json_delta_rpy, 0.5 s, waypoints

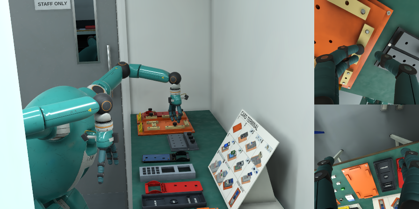R 325 -368 171, 0 1 -100, 0 100 1, 126, tips 0 -75 146, 12 74 147, -12 74 147. L 449 534 80, 1 0 -100, 59 -81 1, 31, tips 0 24 145, 12 -24 146, -12 -24 147. Base. Camera 726 -1563 720, -17 95 -25, 98 17 -4

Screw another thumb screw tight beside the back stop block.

{"right": {"position": {"x": 0.2, "y": 0.0, "z": -0.1}}, "left": {"position": {"x": 46.4, "y": -72.0, "z": 0.8}, "rotation": {"roll": -0.3, "pitch": 0.2, "yaw": 32.5}, "grip": 0.27, "thumb": {"thumb_x": 0.0, "thumb_y": 1.2, "thumb_z": 0.0}, "index": {"index_x": 0.0, "index_y": -0.7, "index_z": 0.0}, "middle": {"middle_x": 0.0, "middle_y": -1.2, "middle_z": 0.0}}, "base": {"forward": 0.0, "left": -0.1, "turn_left": 0.0}}
